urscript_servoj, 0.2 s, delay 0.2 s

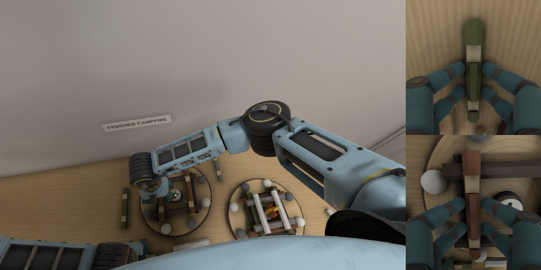R joints 66 -4 -108 83 -113 72 6, 320 97 819, -1 0 -100, -3 -100 0, 18, tips 19 -17 131, 19 17 131, -19 17 131, -19 -16 131. L joints 52 53 -127 133 -159 68 102, 150 178 776, 0 0 -100, 100 -5 0, 20, tips 18 18 131, 19 -18 131, -19 -19 131, -19 19 131. Torso joints 775. Base. Camera 122 -12 1462, 54 -11 -84, -19 -98 0
servoj([1.1492, -0.0622, -1.8858, 1.4481, -1.9671, 1.2552, 0.1014]) # right
rq_move(215) # right
set_thumb([0.019, -0.017, 0.131]) # right
set_index([0.019, 0.017, 0.131]) # right
set_middle([-0.019, 0.017, 0.131]) # right
set_ring([-0.019, -0.016, 0.131]) # right
servoj([0.9080, 0.9298, -2.2169, 2.3238, -2.7782, 1.1797, 1.7727]) # left
rq_move(210) # left
set_thumb([0.018, 0.018, 0.131]) # left
set_index([0.019, -0.018, 0.131]) # left
set_middle([-0.019, -0.019, 0.131]) # left
set_ring([-0.019, 0.019, 0.131]) # left
set_torso([0.775])
set_base([0.000, 0.000, 0.0000])

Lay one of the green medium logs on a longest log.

servoj([1.1868, -0.0457, -1.8565, 1.5042, -1.9432, 1.2937, 0.1178]) # right
rq_move(178) # right
set_thumb([0.019, -0.026, 0.131]) # right
set_index([0.019, 0.025, 0.131]) # right
set_middle([-0.019, 0.025, 0.131]) # right
set_ring([-0.019, -0.026, 0.131]) # right
rq_move(255) # left
set_thumb([0.018, 0.013, 0.131]) # left
set_index([0.019, -0.013, 0.131]) # left
set_middle([-0.019, -0.012, 0.131]) # left
set_ring([-0.019, 0.012, 0.131]) # left
set_base([0.000, 0.000, 0.0001])
